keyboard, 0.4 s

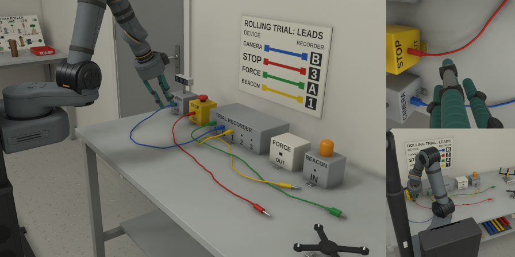R -97 492 1499, 34 90 26, -7 30 -95, 35. Base. Camera 604, 0 37 93, 100 0 0

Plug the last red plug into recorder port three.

> d14 r3 s98 i2 e18 j3
